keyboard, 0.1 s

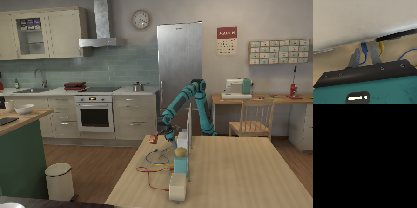R 117 727 1703, 37 93 -7, -18 0 -98, 30. Base. Camera 776, -1 22 97, 100 4 0

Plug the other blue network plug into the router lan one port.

> a8 r11 w2 q1
